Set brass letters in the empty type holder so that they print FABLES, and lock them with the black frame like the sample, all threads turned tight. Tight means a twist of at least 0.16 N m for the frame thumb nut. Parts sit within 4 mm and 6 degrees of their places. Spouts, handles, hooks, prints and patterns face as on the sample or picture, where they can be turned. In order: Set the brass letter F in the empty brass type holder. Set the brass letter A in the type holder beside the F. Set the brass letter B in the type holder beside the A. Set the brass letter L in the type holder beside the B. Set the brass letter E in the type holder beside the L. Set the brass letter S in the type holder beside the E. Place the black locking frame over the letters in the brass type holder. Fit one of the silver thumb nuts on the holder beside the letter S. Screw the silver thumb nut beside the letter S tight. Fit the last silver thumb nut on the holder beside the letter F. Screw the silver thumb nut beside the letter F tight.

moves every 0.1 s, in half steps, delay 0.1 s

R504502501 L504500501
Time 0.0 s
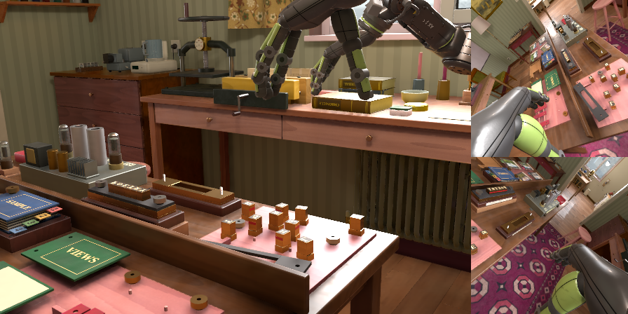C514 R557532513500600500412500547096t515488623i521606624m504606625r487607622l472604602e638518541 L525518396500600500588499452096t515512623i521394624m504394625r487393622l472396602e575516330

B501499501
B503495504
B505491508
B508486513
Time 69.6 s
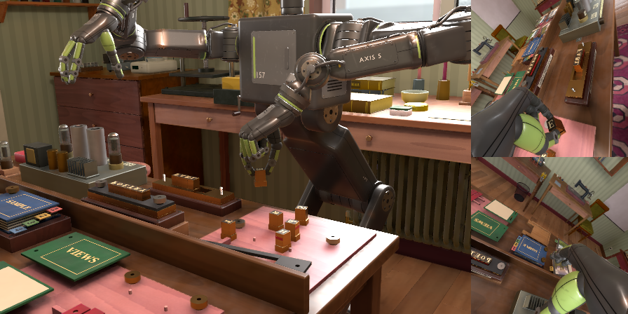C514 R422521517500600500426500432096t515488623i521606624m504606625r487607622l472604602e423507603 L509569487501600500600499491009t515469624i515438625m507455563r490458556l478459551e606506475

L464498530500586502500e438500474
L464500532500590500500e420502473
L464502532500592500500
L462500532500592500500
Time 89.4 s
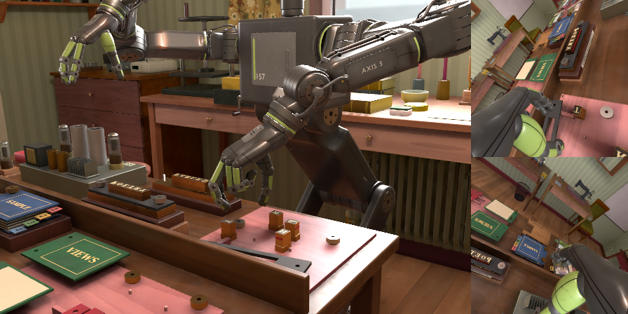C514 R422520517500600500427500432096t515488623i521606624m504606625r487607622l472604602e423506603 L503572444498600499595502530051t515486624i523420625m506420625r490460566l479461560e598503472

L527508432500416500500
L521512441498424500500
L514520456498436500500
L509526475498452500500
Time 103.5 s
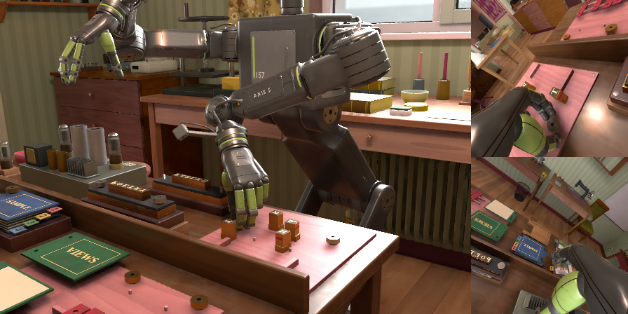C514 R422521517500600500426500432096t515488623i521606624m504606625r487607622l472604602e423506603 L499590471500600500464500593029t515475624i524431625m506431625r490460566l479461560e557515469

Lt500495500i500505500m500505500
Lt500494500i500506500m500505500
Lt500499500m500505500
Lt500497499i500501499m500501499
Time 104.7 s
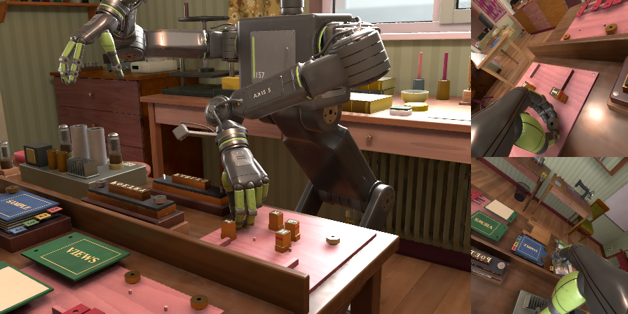C514 R422521517500600500426500432096t515488623i521606624m504606625r487607622l472604602e423506603 L499590471500600500464500593018t515469624i524436625m506437625r490460560l479461554e557515469

L500472502r500499497l500500498
L501450504
Re502496498 L501434508e504458499
L494432521r500499498l500499499
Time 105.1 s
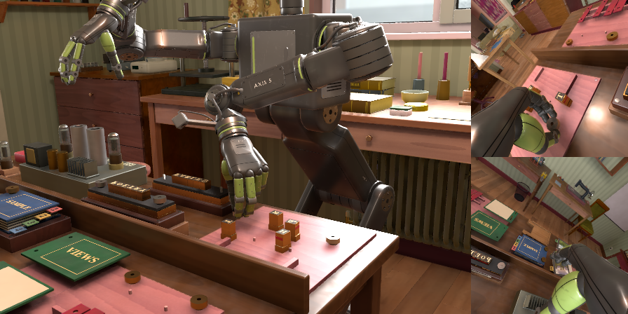C514 R422521517500600500427500432096t515488623i521606624m504606625r487607622l472604602e423506603 L499581472500600500464500593018t515469624i524436625m506437625r490459558l479461552e558509469

L488444541
L478462565500502500500e455454514
L471480588r499498499l500499499e426444527
L470490594e418450534
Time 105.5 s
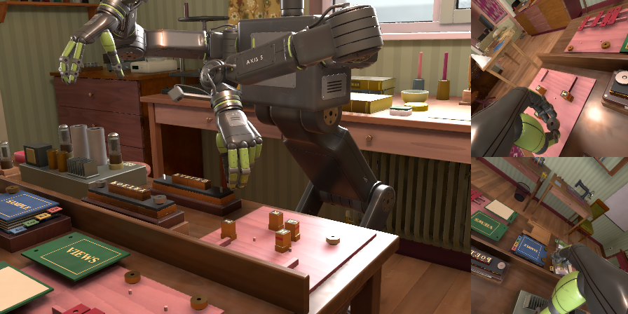C514 R423520517500600500426500432096t515488623i521606624m504606625r487607622l472604602e423506603 L496572482499600500465500594018t515469624i524436625m506437625r490459556l479460552e554504470

L474498587e424462537
L479500569e442480530
L487500548e459486525
L493500527e477486516
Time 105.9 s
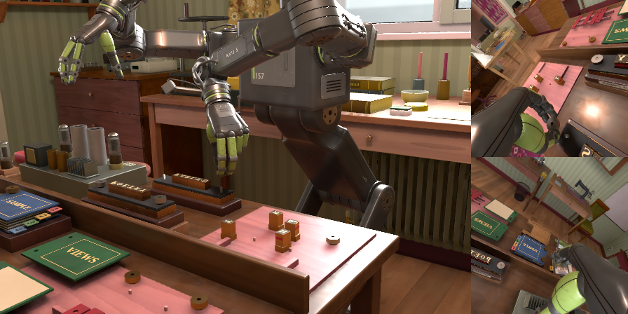C514 R422521518500600500426500432096t515488623i521606624m504606625r487607622l472604602e423505603 L491571499500600500465500594018t515469624i524436625m506437625r490457556l478459551e538496478

L498502512e490488508
hold
L502502500
L502500500500502500500
hold
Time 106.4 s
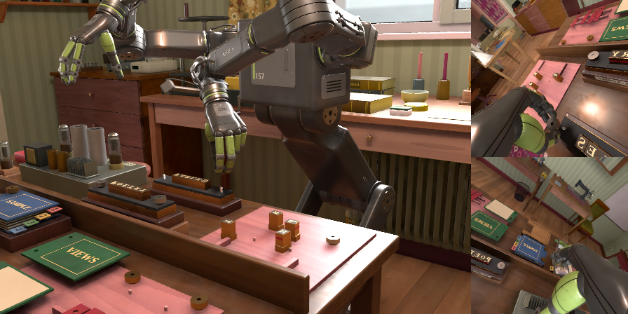C514 R422521518500600500426500432096t515488623i521606624m504606625r487607622l472604602e423506603 L490571501500600500465500594018t515469624i524436625m506437625r490457556l478459551e534494480

hold
L500518500
L500534500
L502536500
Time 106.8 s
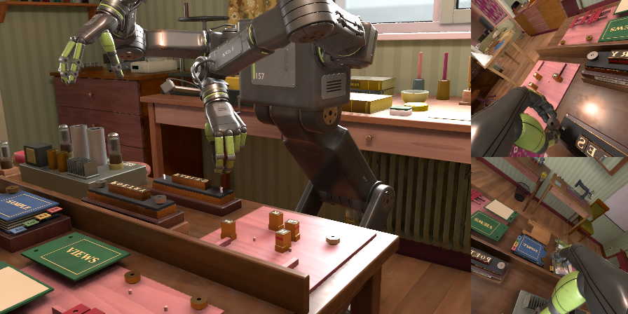C514 R422521518500600500426500432096t515488623i521606624m504606625r487607622l472604602e423506603 L490573501500600500466500594018t515469624i524436625m506437625r490457556l478459551e534496480

L502530500500500500500
L502524502
L502518502
L502512500
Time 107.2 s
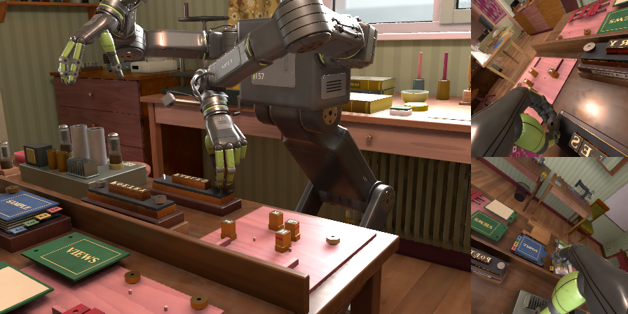C514 R422521518500600500426500432096t515488623i521606624m504606625r487607622l472604602e423506603 L490579501500600500466500594018t515469624i524436625m506437625r490457556l478459551e533499480

hold
hold
hold
L502502500500506500500
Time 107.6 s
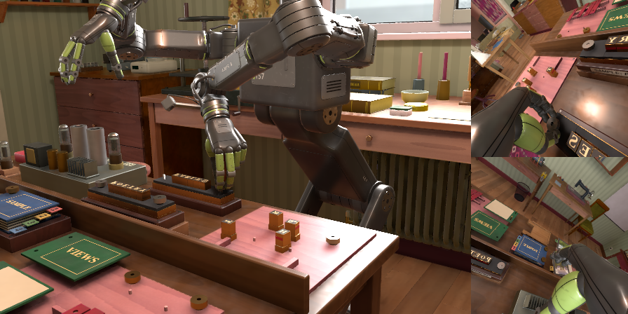C514 R422521518500600500427500432096t515488623i521606624m504606625r487607622l472604602e423506603 L490580501500600500466500594018t515469624i524436625m506437625r490457556l478459551e532500480

L502504500500514500500
L502506500500526500500
L502506502500538500500
L502504500500554500500e524476492
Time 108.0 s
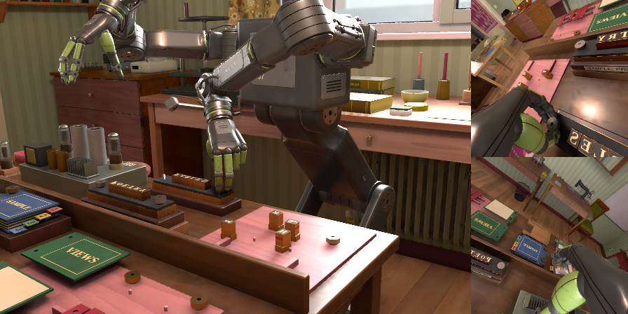C514 R422521518500600500426500432096t515488623i521606624m504606625r487607622l472604602e423506603 L490581501501600500479500598018t515469624i524436625m506437625r490457556l478459551e534500479

L502502500500570500500
L502502500500588500500
L502502500500602500500
L504502501502610500500e617510461
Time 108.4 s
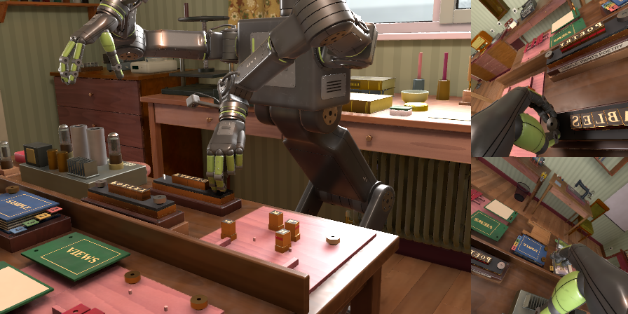C514 R422521518500600500427500432096t515488623i521606624m504606625r487607622l472604602e423506603 L490581501501600500545499590018t515469624i524437625m506437625r490457556l478459551e546495474

L504502501502610502500e633520464
L504502501500610502500
L502502500500606502500
L502502500500584500500e550466505
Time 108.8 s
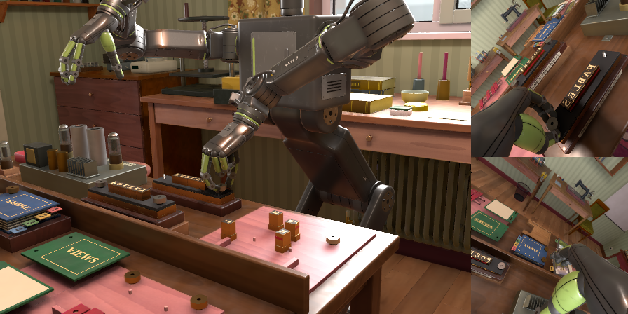C514 R422521517500600500426500432096t515488623i521606624m504606625r487607622l472604602e423506603 L491581500501600500595499530018t516469624i524436626m506437625r490457556l478459551e570496469

L502502500500560500500t501490498i499507498l500499500
L500502502500548500500
L500502502502546500500
L502502502500544500500e479452514
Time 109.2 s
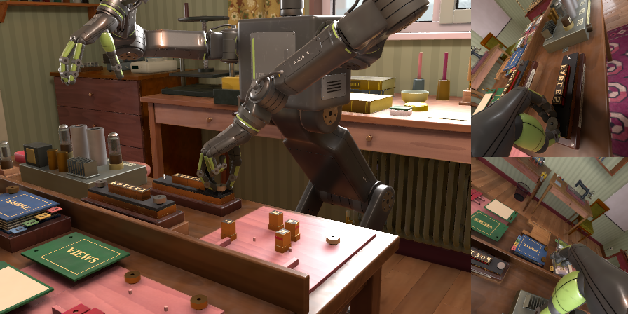C514 R422521517500600500426500432096t515488623i521606624m504606625r487607622l472604602e423506603 L491581500500600500599500490018t516469624i524436625m506437625r490457556l478458551e571488471

L502502502500536500500e488474508
L502502502500530500500e495490503
L502502500500530500500e498504500
L500502502498530500500
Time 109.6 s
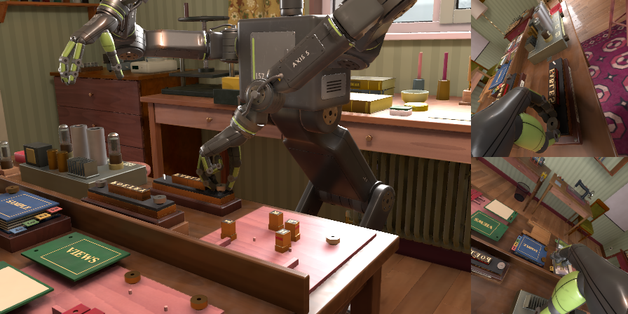C514 R422521518500600500427500432096t515488623i521606624m504606625r487607622l472604602e423506603 L491581500500600500594500466018t516469625i524436626m506437625r490457556l478458551e569486472

L502502502498530500500
L502502502500530500500
L502502500500530500500
L504502501500542500500
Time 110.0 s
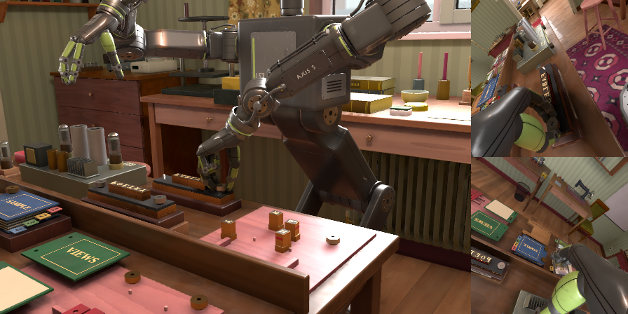C514 R422521517500600500426500432096t515488623i521606624m504606625r487607622l472604602e423506603 L491581500500600500584500446018t516469625i524436625m506437625r490457556l478458551e573496469

L502502500500564500500
L502502500500580500500
L502502500500594500500t499491497i499508498e441536499
L502502500500604500500
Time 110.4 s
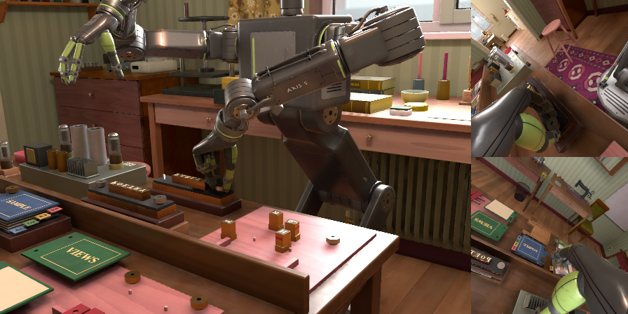C514 R422521518500600500426500432096t515488623i521606624m504606625r487607622l472604602e423506603 L490581500500600500552500415018t516469625i524436626m506436625r490457556l478458551e571505468

L500502500500610500500e404514513
L500502500498612500500
L502500500498612500500e402502526
L502500500500610500500
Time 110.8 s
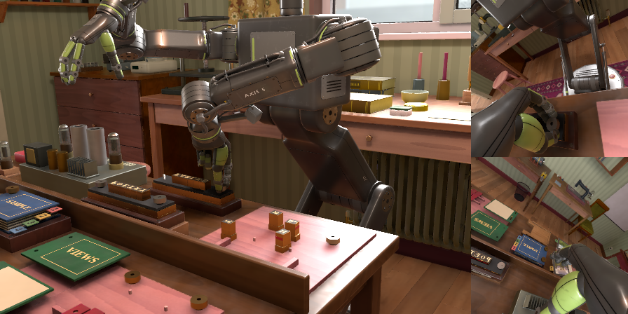C514 R422521518500600500426500432096t515488623i521606624m504606625r487607622l472604602e423506603 L490581500500600500465500406018t514469624i524437625m506436625r490457556l478458551e548510472

L500502500500610500500t502490498m500506498e418494534
L500502502498610500500
L502500502498610500500e439480533
L502500502500608500500
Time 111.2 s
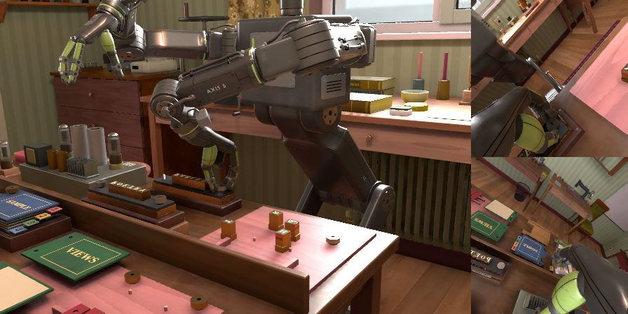C514 R422521518500600500426500432096t515488623i521606624m504606625r487607622l472604602e423506603 L490581500500600500408500462018t515469625i524437625m506437625r490457556l478458551e533508478

L502502500500592500500
L502502500500570500500e481486513
L502500500500540500500t503489497
hold
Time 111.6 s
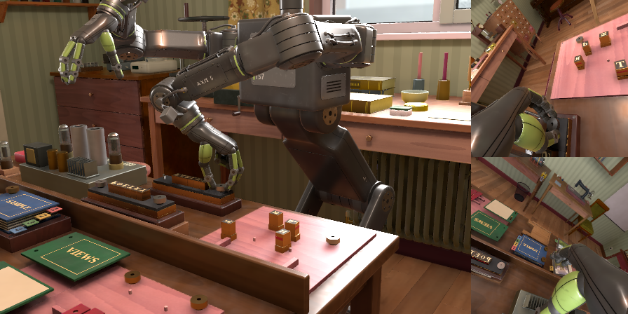C514 R422520518500600500427500432096t515488623i521606624m504606625r487607622l472604602e423506603 L490581500501600501401500512018t515470625i524437625m506437625r490457556l478458551e529507481

hold
hold
L502502500498492500500t502491497i499505498m500504498
L500500500498482500500t501497499i500502499m500502499
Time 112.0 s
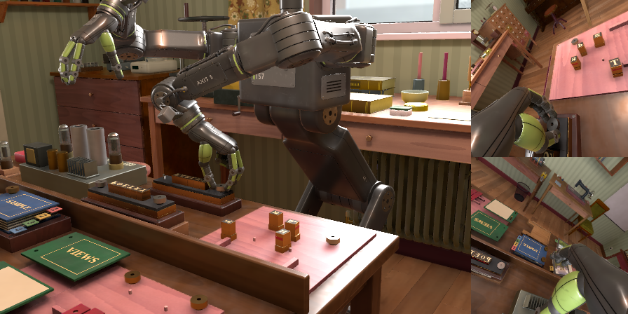C514 R422521518500600500426500432096t515488623i521606624m504606625r487607622l472604602e423506603 L490581500501600500401501513018t515470625i524437625m506437625r490457556l478458551e528506481

L500496500500458502500t500501500i500499500m500499500
L502492498500436502500t500503500i500497500m500497500e516500489
L502490498500414500500t500504500i500496500m500496500e528502483
L502492500502400500500i500497500e543504475
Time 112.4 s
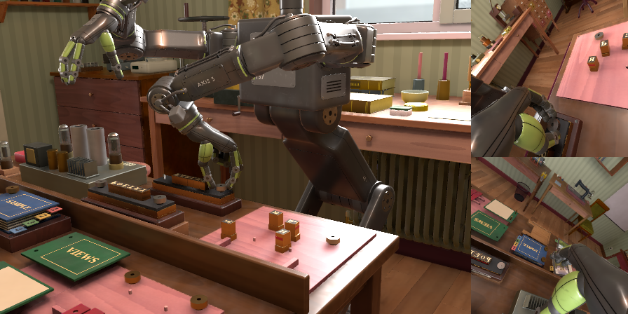C514 R422521518500600500426500432096t515488623i521606624m504606625r487607622l472604602e423505603 L490579500501600499405500470024t515472624i524434625m506433625r490457556l478458551e532507479

L504498501502396500500t500503500m500499500r500501502l500501501e554504471
L504502499500396500500t500501500r500502504l501502504
L504500499500396500500i499500500r501503505l501503504
L504500501500396502500r500501506l501501505e583496471
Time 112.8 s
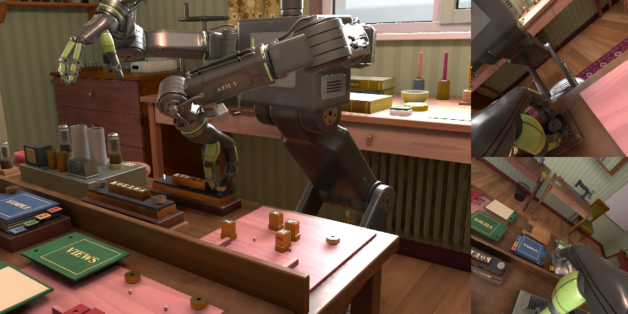C514 R422521518500600500426500432096t515488623i521606624m504606625r487607622l472604602e423506603 L490579500501600500445500417027t515474624i524432625m506432625r490459559l478460553e541508474

L504502501500396502500t500499500
L504502503500396500500r500500504l500500503e591488480
L504502503500396500500r500500502
L502500502500398502500r500500502l500500502e583478493
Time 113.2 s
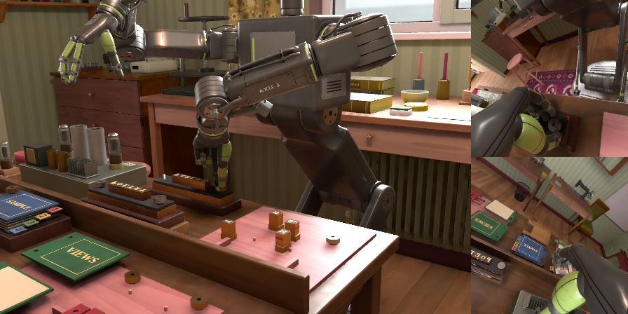C514 R422520517500600500427500432096t515488623i521606624m504606625r487607622l472604602e423506603 L490579500501600500519499402027t515474624i523432625m506432625r490460564l478461558e559508469

L502502502502406502500
L502500502500414502500l501500501e546460504
L501502504500426500500
L499500506500444500500e504446509
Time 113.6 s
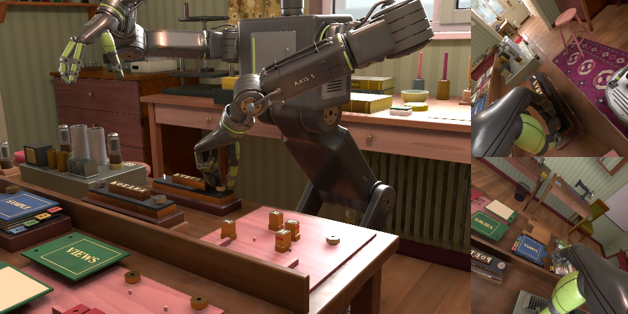C514 R423521517500600500426500432096t515488623i521606624m504606625r487607622l472604602e423506603 L491579500501600500580499440026t515474624i523432625m506432625r490459566l479461560e575499469

L499500504500456500500
L499500504500462500500
L501502504502462500500e490462510
L501502504500460500500e510498500
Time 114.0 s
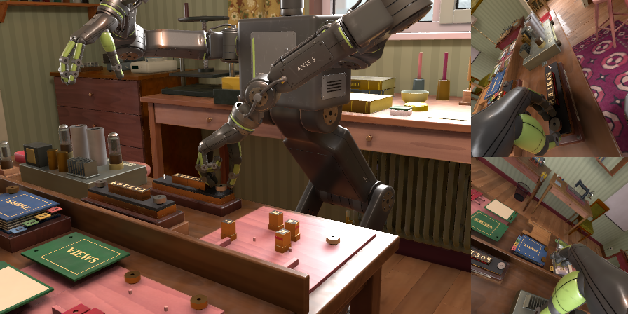C514 R422521517500600500426500432096t515488623i521606624m504606625r487607622l472604602e423506603 L491579500500600500594500466026t515474624i523432625m506432625r490459566l479461560e573489471

L503504505500452498500e528548489
L502504502500442500500e535578484
L500502500498436500500e521582488
L500500498498424500500e495570493
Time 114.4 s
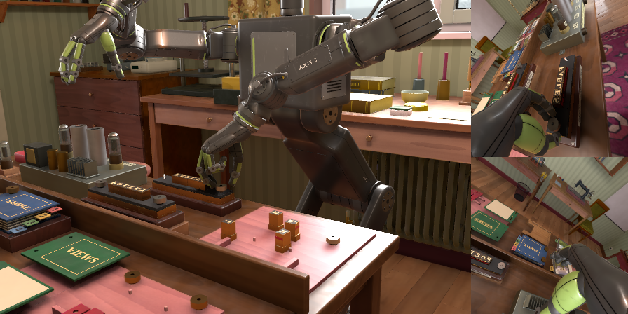C514 R423520517500600500427500432096t515488623i521606624m504606625r487607622l472604602e423505603 L491579501501600500600499505026t515474624i523432625m506432625r490459566l479461560e578503468

L500502500498408500500
L497500504498398502500
L497500504498394502500
L499502504500394500500e386508513
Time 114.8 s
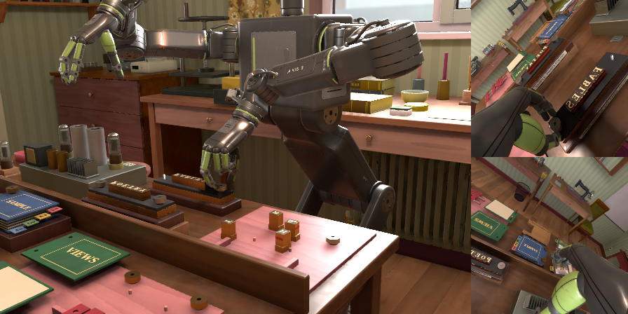C514 R422521517500600500426500432096t515488623i521606624m504606625r487607622l472604602e423505603 L491579500500600501572500570026t515474624i523432625m506432625r490459566l479461560e565513468

L499504504500396498500
L499504504498396498500e389500530
Re500496500 L499508504498396498500e396472536
Re500496500 L500508502498408498500e412448537
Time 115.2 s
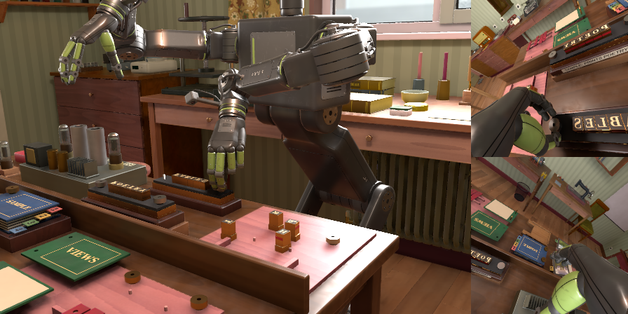C514 R422521517500600500427500432096t515488623i521606624m504606625r487607622l472604602e423505603 L490580501499600501503499600026t515474624i523432625m506432625r490459566l479461560e543512474

L500510500498424498500e433452534
L502508500500452500500e463474522
L502504500500480500500
L502500500
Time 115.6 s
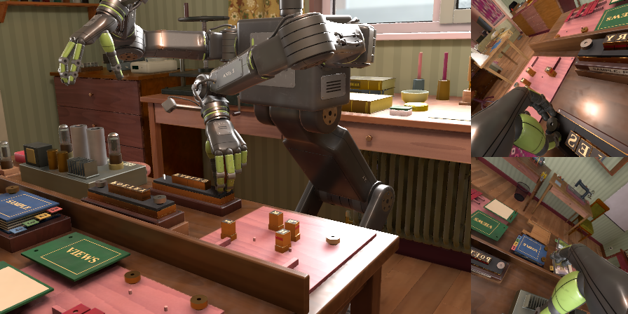C514 R422521518500600500426500432096t515488623i521606624m504606625r487607622l472604602e423506603 L490581501500600500466500594026t515474624i523432625m506432625r490459566l479461560e534507478

hold
Lt500499500i500501500m500501500
L502502500500504500500t500495500i500505500m500505500
L502502500500510500500t500495500
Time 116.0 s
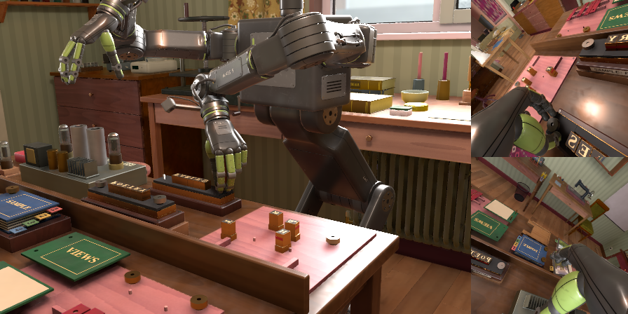C514 R422521518500600500426500432096t515488623i521606624m504606625r487607622l472604602e423506603 L490581501500600500466500594025t515473624i523433625m506433625r490459566l479461560e534506478

L502502500500522500500t500495500i500505500m500505500
L502502502500532500500t500498499i500501499m500501499
L502502502500548500500t500493498i500503499m500502499r500500499l500500499
L502502500500564500500t501489497i499505499m500504498r500500497l500500497
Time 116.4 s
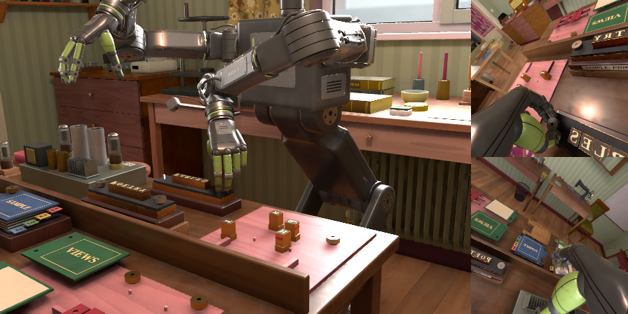C514 R422521518500600500427500432096t515488623i521606624m504606625r487607622l472604602e423506603 L490581501501600500490500599020t515470624i524435625m506436625r490459566l479461559e537505477

L502500500500582500500t501489497i499506499m500505498l501500497e555468478
L504500501500598500500t501488497i499506498m500506498r500500497
L504502501500606502500i499506498r500500497l501499498e595466473
L504502501502606502500l500500498e610484476
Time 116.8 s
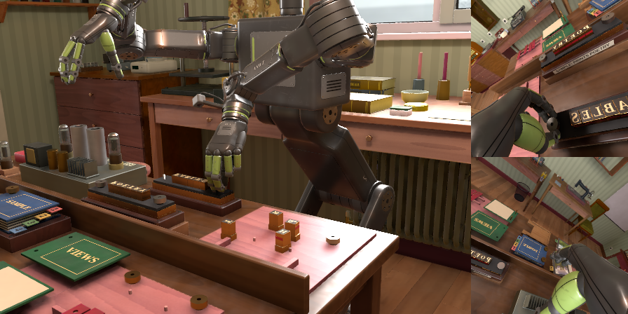C514 R422521518500600500426500432096t515488623i521606624m504606625r487607622l472604602e423505603 L490581501501600500555500583018t515470624i524436625m506437625r490459562l479460556e552499471

L504500501500606500500r500500497l500500498e622500478
L502500498500608500500l500500498
L502502500500604500500r500499497l500499498e573470501
L502502502502594500500
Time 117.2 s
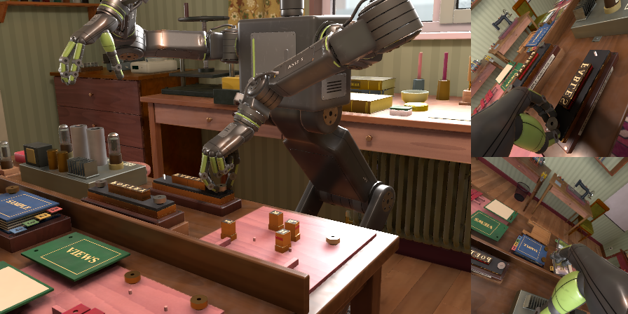C514 R422521517500600500426500432096t515488623i521606624m504606625r487607622l472604602e423506603 L491581500501600500598499520018t516469624i524436625m506436625r490459559l479460553e572497469

L502502502502584500500
L500500500502562500500t500490497i499508498m500507497r500499498l500499498e470428521
L500500500502540500500e477458514
L500500500500530502500e495490503
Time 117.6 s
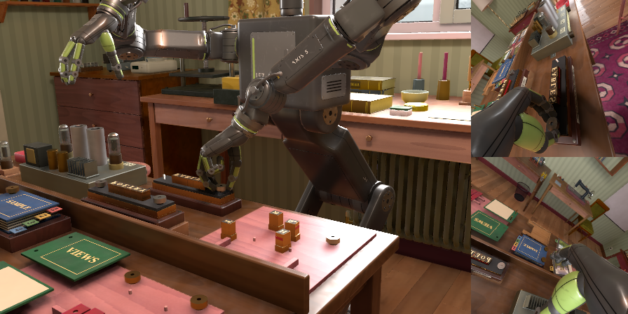C514 R422521517500600500426500432096t515488623i521606624m504606625r487607622l472604602e423506603 L491581500501600500596499473018t515469624i524436625m506436625r490458556l478459551e569486472

L500500500500530502500
L500500502500530500500
L502500502500530500500
L502500500498530500500
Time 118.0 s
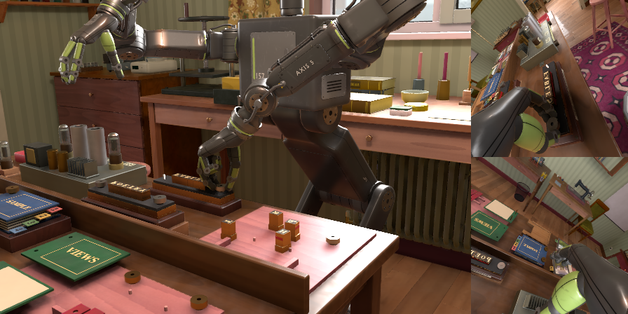C514 R422521517500600500427500432096t515488623i521606624m504606625r487607622l472604602e423506603 L491581500500600501588500453018t515469624i524436625m506436625r490458556l478459551e572493470

L502500500498536500500
L502500500498554500500
L502500498500572500500
L502500498500588500500
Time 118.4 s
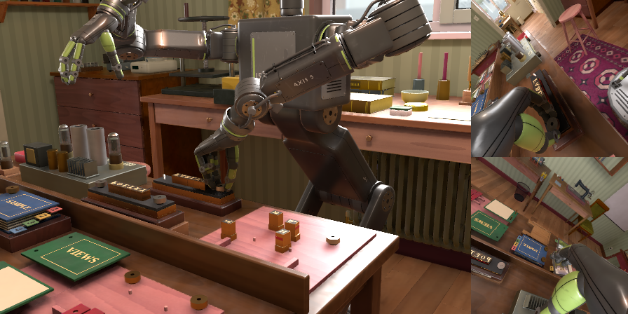C514 R422521518500600500426500432096t515488623i521606624m504606625r487607622l472604602e423506603 L491581500501600500565499424018t515469624i524436626m506436625r490458556l478459551e572504468

L500500498500602500500e426530503
L500500500500610500500
L500500500500612500500e403510517
L500500500498610500500
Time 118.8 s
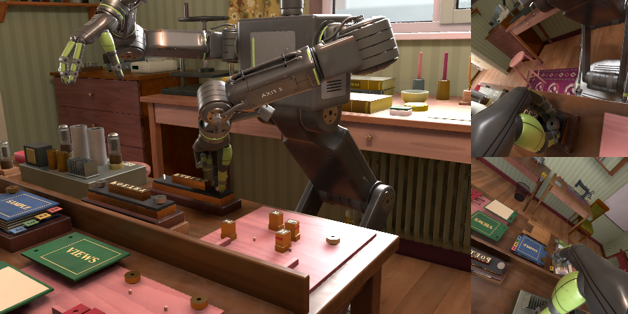C514 R422521517500600500426500432096t515488623i521606624m504606625r487607622l472604602e423505603 L490581500500600501493501400018t514469624i524436626m506436625r490458556l478459551e555510470

L500500500498612500500t502490497r499499500e401498530
L500500502498612500500
L500500502498610500500e424486535
L502500502500610500500
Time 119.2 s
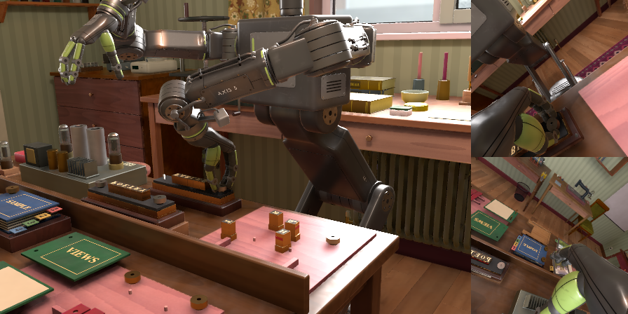C514 R422521518500600500426500432096t515488623i521606624m504606625r487607622l472604602e423506603 L490581500500600500429500430018t515469624i524436626m506436625r490457556l478459551e541510474

L502500502500610500500e446484531
L502500502498598500500
L502500502498578500500
L502500500500552500500
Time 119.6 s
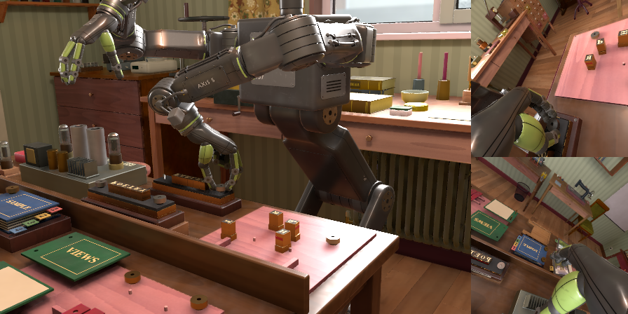C514 R422521518500600500427500432096t515488623i521606624m504606625r487607622l472604602e423506603 L490581500500600500400500504018t515470624i524437625m506437625r490457556l478459551e529507481

L502500500500524500500
hold
Lt502489497i499506498m500505498
hold
L500500500500496500500t501494499i499503499m500503499
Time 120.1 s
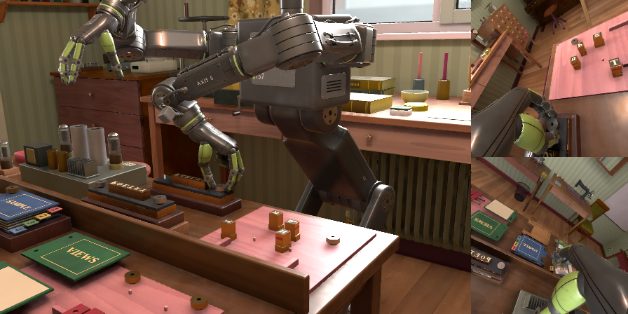C514 R422521518500600500426500432096t515488623i521606624m504606625r487607622l472604602e423506603 L490581500500600500401500514018t515470624i524437625m506437625r490457556l478459551e529507481

L500500500500488500500t499500500i500500501m500501500e495492503
L502496500500472500500t500502500i500498500m500498500
L502492500500448500500t500503500i500497500m500497500
L502492500500426500500
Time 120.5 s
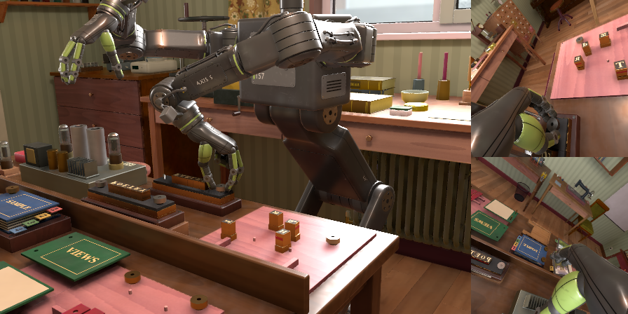C514 R422521518500600500426500432096t515488623i521606624m504606625r487607622l472604602e423505603 L490580500500600500400500499022t515471624i524435626m506435625r490457556l478459551e530507481

L502494498500408500500m500499500e534504480
L504496499500400500500r500502504l501502503
L504498499500396502500t500501500r500501504l501502505
L504500499500394502500r500501507l500501504e569502468
